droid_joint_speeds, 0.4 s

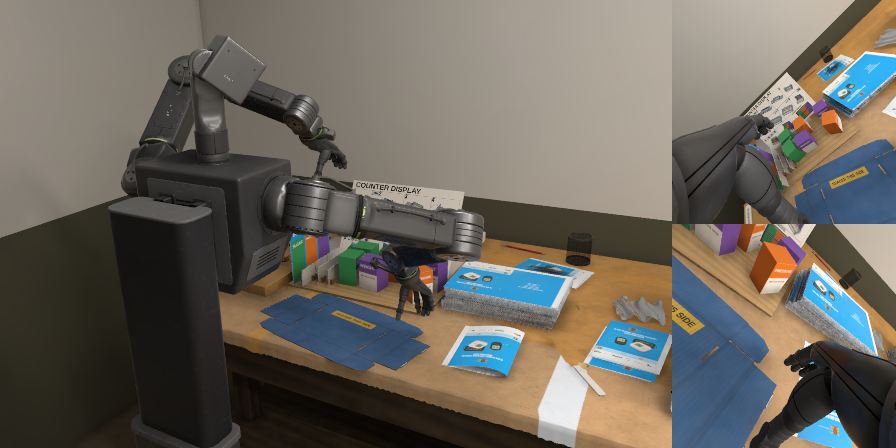R joints 68 51 -102 102 41 -60 82, 493 -225 908, -21 4 -98, 96 -20 -21, 81, tips 13 -10 103, 18 89 104, 3 90 105, -11 90 102, -24 88 86. L joints 133 18 -113 112 88 -69 93, 474 -7 1259, 0 0 -100, -100 0 0, 81, tips 13 31 89, 18 -110 90, 3 -111 91, -11 -111 88, -26 -105 69. Torso joints 859. Base. Camera -857 -834 1672, 81 49 -33, 51 -86 -3

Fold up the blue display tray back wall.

[-0.12, -0.13, -0.01, -0.26, -0.07, 0.15, -0.01, 0.00, 0.000, 0.000, 0.000, 0.000, 0.000, 0.000, 0.000, 0.000, 0.000, 0.000, 0.000, 0.000, 0.000, 0.000, 0.000, -0.12, 0.24, -0.07, -0.03, 0.00, 0.11, -0.39, 0.00, 0.002, -0.019, 0.016, 0.000, 0.020, 0.017, 0.000, 0.023, 0.018, 0.000, 0.021, 0.017, 0.005, 0.015, 0.016, 0.000, 0.000, 0.000, 0.000]
